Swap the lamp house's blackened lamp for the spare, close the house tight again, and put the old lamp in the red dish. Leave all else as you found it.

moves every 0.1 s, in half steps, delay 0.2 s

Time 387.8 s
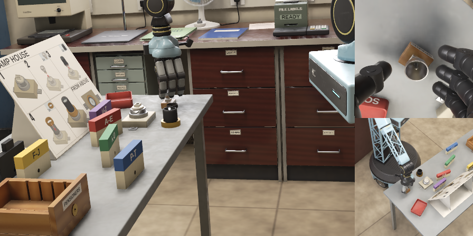C517 R483619720500600500529500404059t500458676i530540678m500541678r470540678e571482685

Rt500512500i500488500m500488500r500488500
Rt500512500i500489500m500489500r500490500
Rt500502499i500500499m500499500r500500499
Rt500503498i500501499m500498498r500501499
Rt500507496i500500499m500495497r500500499
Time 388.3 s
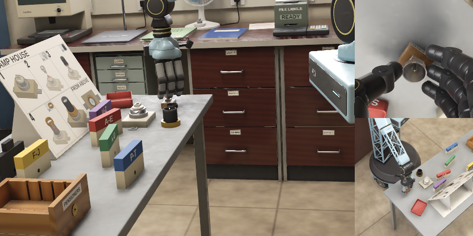C517 R483620720500600500529500404031t500473677i530523678m500527679r470523678e570482686

Ri500498499r500498499
R500496500t500509497i500495499m500491498r500495499
R500492500
R500482500m500490498
R499472497t500506499m500488497r500498500
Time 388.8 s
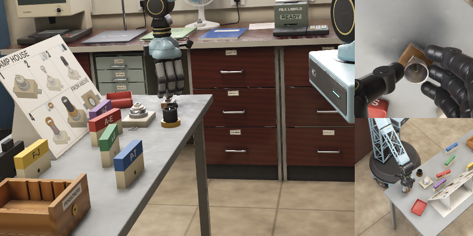C517 R483620720500600500529500404030t500476674i530522677m500529678r470522677e570482686

R496462491t500506499i500499500
R491456484i500499500
R480456466t500508498m500488497r500499500e499474481
R466462445e489476478
R455472425500500500500
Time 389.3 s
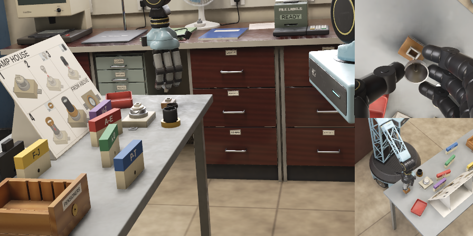C517 R482611718500600500529500404029t500476675i530519676m500529678r470519676e571478683

R446478411
R442482406i500499500m500486497r500499500
R444484407
R451490418
R458496431
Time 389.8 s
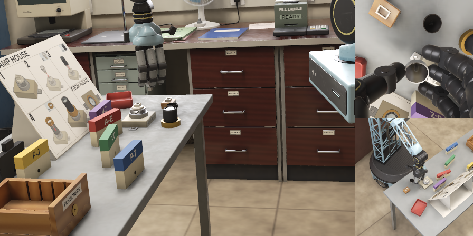C517 R469604697500600500529500404029t500476675i530519676m500529679r470518676e564471675

R471506452
R482514470
R493516487
R497512496499498502500
R500506500
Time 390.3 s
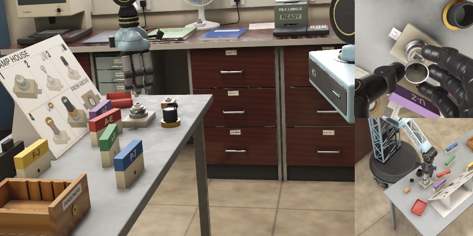C517 R461605683500600500529500404029t500476675i530518676m500529679r470518676e556470669

hold
hold
hold
R502502496498500499500
R503506495499500497500
R502508496499500497500
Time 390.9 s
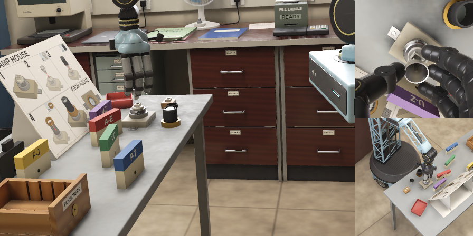C517 R461606683500600500530500405029t500476675i530518676m500529679r470518676e555471670

R499510497i500499500m500485495r500499500
R500510500e500510509
R500510500
R500508500
R500508500
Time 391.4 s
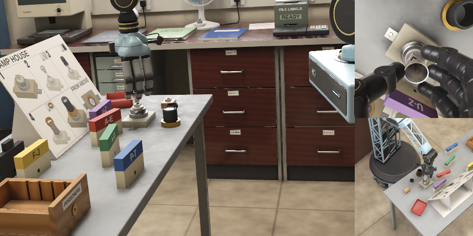C517 R461609682501600499530499405029t500476675i530517676m500528679r470517676e554472671

R500510500
R500510500
R500510500
R500508500
R500506500
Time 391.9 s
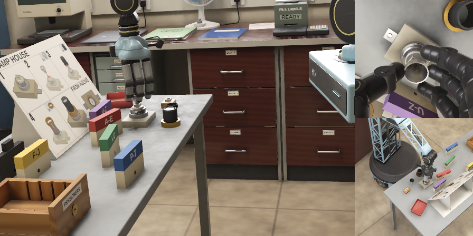C517 R461611682501600499530499405029t500476675i530517676m500528679r470517676e554474672

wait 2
Rt500504499m500493498
Rt500499500m500499500
Ri500501500m500501500r500501500
Rt500499500
Rt500499500i500502500r500502500
Rt500499500i500502500m500501500r500502500
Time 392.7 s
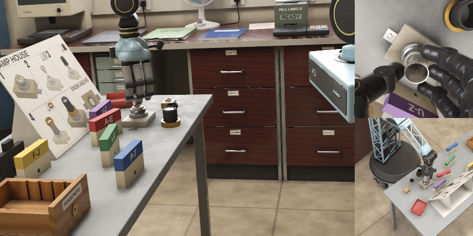C517 R461612682501600499530499405031t500475675i530517676m500530679r470517676e553474672

Rt500495500i500506500m500505500r500506500
Rt500489500i500512501m500508499r500513501
Rt500488500i500515501m500509499r500516501
R500498500t500487500i500516501m500509499r500516501
R500492500t500488501i500515501m500510500r500514501
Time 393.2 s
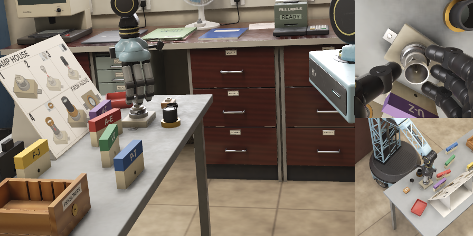C517 R461613682501600499530499405044t500468675i530526677m500536679r470526677e553475672

R503484499t500488501i500513501m500510500r500513501
R513474493t500487500i500512500m500511500r500512500
R524468486500498500500t500487500i500512500m500511500r500512500
R545472477500496500500t500489500i500511500m500510500r500511500
R567482466498494499500m500506500
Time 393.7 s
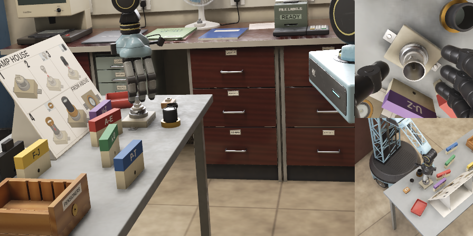C517 R463609681501600499530499405077t500451676i530547678m500551678r470547678e555472671

R581498460498490499500m500502500
R582512459498490499500m500499500
R567526466498490499500
R545532477497492501500e518500508
R525530488498494499500e507510516
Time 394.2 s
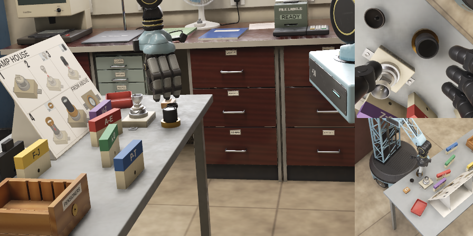C517 R481607672501600499537499407092t500442676i530556678m500557678r470556678e566462666

R511524497e498512512
Re494508506
R498504499
hold
hold
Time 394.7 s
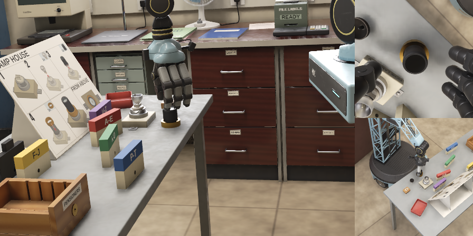C517 R485613670501600498540498408092t500442676i530556678m500557678r470556678e567463668

R500518500t500503500i500497500m500497500r500497500
R499534502t500507500i500493500m500493500r500493500
R497542501t500510500i500490500m500490500r500490500
R497538501t500511500i500489500m500489500r500489500
R500530500t500511500i500488500m500489500r500488500
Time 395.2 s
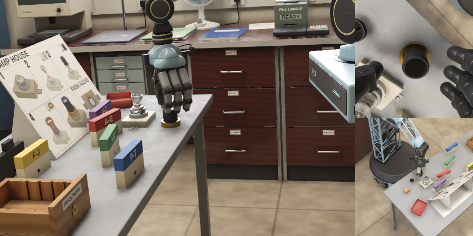C517 R485618670501600498540498408084t500445676i530552678m500553678r470552678e565465669

R500518500499500502500t500511500i500488500m500489500r500488500
R500508500t500512500i500488500m500488500r500488500
Rt500512500i500488500m500488500r500488500
R500500500t500512500i500488500m500488500r500488500
Ri500499500m500493500r500499500
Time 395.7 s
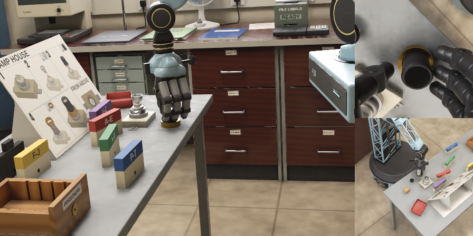C517 R485624670501600497540497408051t500461676i530534678m500536678r470534678e562468671

Rt500502498i500501499m500500499r500501499
Rt500505497i500500499m500498498r500500499
Rt500510496i500496498m500495497r500496498
Rm500494498
R500496500t500510498i500495499m500490498r500494499
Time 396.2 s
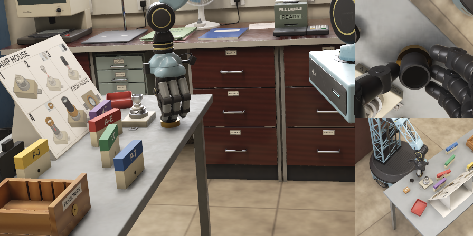C517 R485624670501600498540497408039t500469675i530529677m500532678r470529677e562468671

R500492500t500508498i500496500m500489498
R500478500m500488498
R500464500500498500500t500508498i500497500m500486497r500498500
R495442502500490500500r500498500
R488424505500480500500t500509498i500498500m500486497
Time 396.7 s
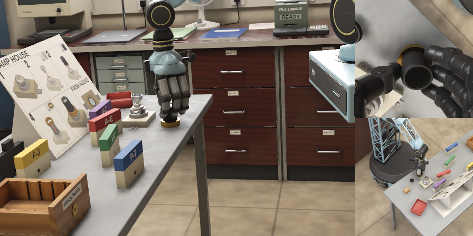C517 R485621670501600498540498409037t500472674i530523676m500533678r470522676e563467671

R475410512500466500500
R464410516501454498500
R447426526501446498500i500499500m500485497r500499500
R434448532498442499500e492538535
R427474537498442499500e476556544
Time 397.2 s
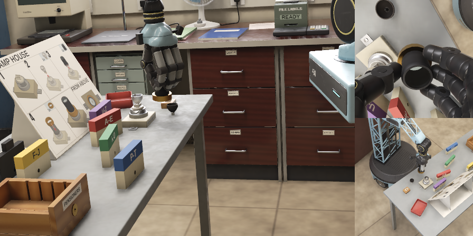C517 R479600673501600499565498424037t500473675i530521676m500533679r470521676e571461668

R429496538500448500500
R441512529500460500500
R458520518500474500500
R479520509502488501500
R492516502502496501500
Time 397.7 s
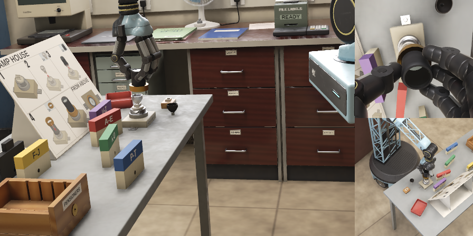C517 R462596682503600498591497459037t500472675i530520676m500533679r470520676e565474677

Rt500510498i500499500m500484496r500499500
hold
R500500500502500501500
hold
hold
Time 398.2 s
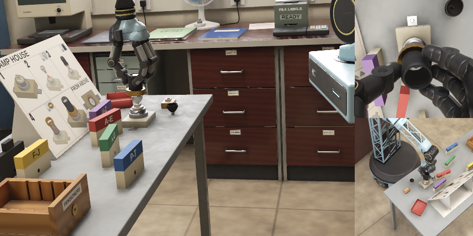C517 R460599683502600499593497463037t500472676i530519676m500533679r470519676e562477678

hold
Rt500511497i500499500m500483496r500499500
R501500498499500497500
R500502496498500495500
R498502495498500495500
R497502496498500495500
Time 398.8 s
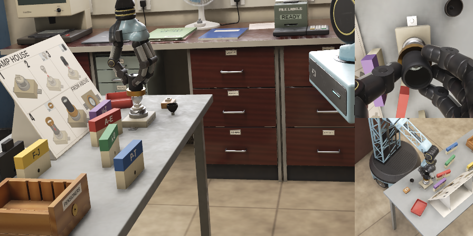C517 R460599682503600499593496463036t500473676i530518676m500533679r470518676e561477678

R499506497
R498510499
R500510500
R500510500
R501510498
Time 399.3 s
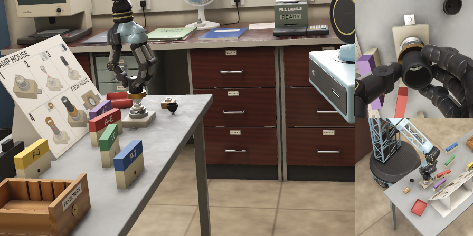C517 R460601682507600498593493463036t500473676i530518676m500533679r470518676e559479678

R501510498
R500510500
R500510500
R500510500
R500510500
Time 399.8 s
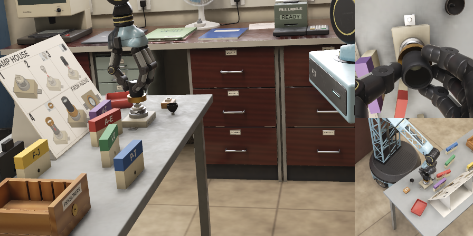C517 R460604682507600498593493463036t500473676i530518676m500533679r470518676e558480679

R500510500
R500510500t500510497m500482495
R502510501
R500510500
R500510500
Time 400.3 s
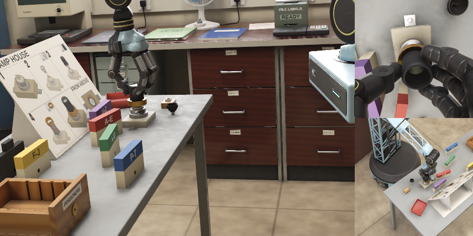C517 R460607682507600498593493463036t500473676i530518676m500533679r470518676e557481680

R500508500
R500510500
R500510500
R501510498
R501510498
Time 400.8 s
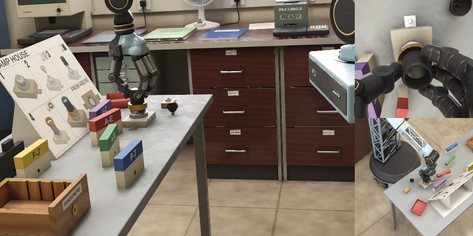C517 R460610682507600498593493463036t500473676i530518676m500533679r470518676e556483680

R500510500
R500510500
hold
R500498500
hold
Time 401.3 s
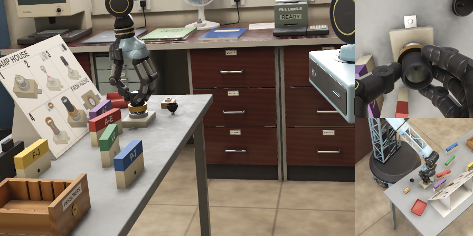C517 R460612682506600498593493463036t500473676i530518676m500533679r470518676e555484681

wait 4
Rt500507498m500487497
Rt500502499m500496499
Rt500499500m500501500
Ri500501500r500501500
Rt500499500i500502500m500501500r500502500
Rt500499500
Rt500497500i500504500m500503500r500504500
Rt500492500i500511501m500506499r500511501
Rt500490500i500515502m500508499r500515502
Rt500489500i500517501m500509499r500517501
Rt500489500i500515501m500510500r500515501
